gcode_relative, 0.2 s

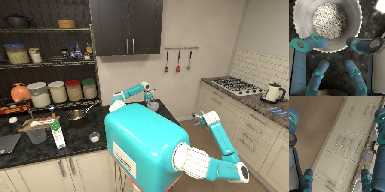R 462 -119 292, 69 38 -61, 70 -55 45, 126, tips 0 -73 123, 72 0 123, 0 72 123, -72 0 123. L 563 509 140, 31 -4 -95, 57 -79 22, 42, tips 0 28 123, 28 0 123, 0 -28 123, -28 0 123. Base. Camera -410 -446 886, 61 66 -44, 74 -68 1

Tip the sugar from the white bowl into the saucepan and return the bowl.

T2 G91 G1 X-4.2 Y9.3 Z-15.3 A0.0 B0.1 C0.8 S42.2
